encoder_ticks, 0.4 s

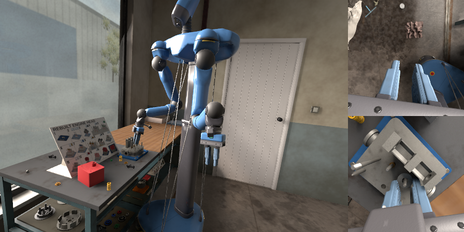R joints 12 -37 120 1 -72 -6, 238 -243 91, 18 -2 -98, -11 -99 0, 23. L joints 51 -8 125 -1 -107 144, 286 471 226, 10 14 -98, 26 -96 -11, 24. Torso joints 836. Base. Camera 868 830 527, -68 -72 -17, -73 67 8
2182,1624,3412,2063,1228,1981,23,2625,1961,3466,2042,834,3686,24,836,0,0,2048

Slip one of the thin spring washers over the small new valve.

2181,1632,3371,2063,1262,1981,0,2626,1961,3466,2042,834,3686,24,836,0,0,2048
